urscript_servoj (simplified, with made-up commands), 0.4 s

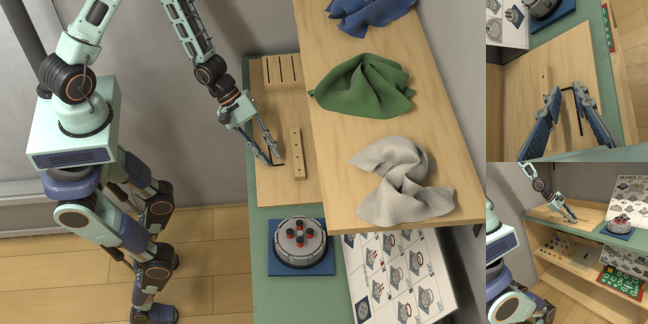R joints -39 43 -38 130 49 -14 -125, 513 -102 905, 46 -48 -75, -88 -11 -46, 26. Torso joints 399. Base. Camera 476 -1106 2109, -2 63 -77, 99 -8 -9
servoj([-0.6796, 0.7526, -0.6608, 2.2732, 0.8555, -0.2383, -2.1803])
rq_move(207)
set_torso([0.399])
set_base([0.000, 0.000, 0.0000])

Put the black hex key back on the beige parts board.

servoj([-0.7837, 0.7197, -0.7555, 2.3054, 0.9020, -0.1874, -2.2147])
